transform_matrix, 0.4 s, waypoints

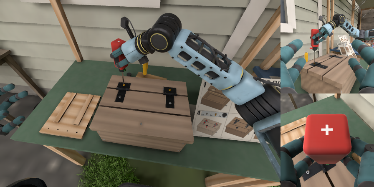R 530 145 315, 41 68 -61, 86 -50 2, 35, tips 19 -26 130, 19 26 131, -19 26 131, -19 -26 131. L 276 375 314, 54 -78 30, -82 -57 0, 80, tips 19 48 131, 19 -48 131, -19 -48 131, -19 48 131. Base. Head 8 49. Camera 127 12 581, 65 9 -76, 14 -99 0
right matrix: 0.295 0.864 0.408 0.530 0.538 -0.503 0.676 0.145 0.790 0.020 -0.613 0.315; gripper: 0.035; thumb: 0.019 -0.026 0.130; index: 0.019 0.026 0.131; middle: -0.019 0.026 0.131; ring: -0.019 -0.026 0.131
left matrix: -0.174 -0.822 0.543 0.276 0.245 -0.570 -0.784 0.375 0.954 -0.003 0.301 0.314; gripper: 0.080; thumb: 0.019 0.048 0.131; index: 0.019 -0.048 0.131; middle: -0.019 -0.048 0.131; ring: -0.019 0.048 0.131
base: 0.000 0.000 0.000
head: 0.138 0.856

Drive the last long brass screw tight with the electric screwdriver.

right matrix: 0.300 0.864 0.404 0.531 0.541 -0.503 0.674 0.146 0.786 0.016 -0.618 0.309; gripper: 0.021; thumb: 0.019 -0.003 0.122; index: 0.019 -0.009 0.115; middle: -0.019 -0.009 0.115; ring: -0.019 0.009 0.116
left matrix: -0.173 -0.822 0.543 0.277 0.245 -0.570 -0.784 0.375 0.954 -0.002 0.300 0.313; index: 0.019 -0.047 0.131; ring: -0.019 0.048 0.132
